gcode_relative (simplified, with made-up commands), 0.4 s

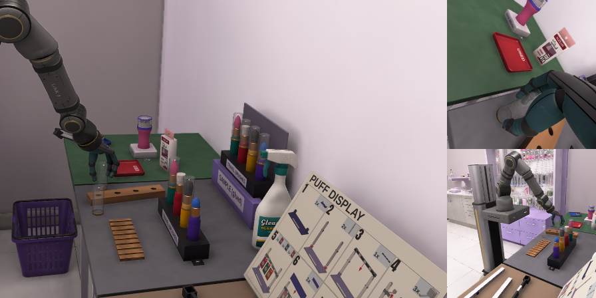R 457 107 41, 0 0 -100, 85 52 0, 37, tips 13 15 104, 18 64 105, 3 64 106. Base. Camera 254 -1316 623, 35 88 -32, 94 -34 9

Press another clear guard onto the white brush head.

G91 G1 X0.0 Y0.0 Z0.0 A0.0 B0.0 C0.0 S21.4
M100 (thumb) 0.0 6.4 0.0
M100 (index) 0.0 -5.7 0.0
M100 (middle) 0.0 -8.3 0.1
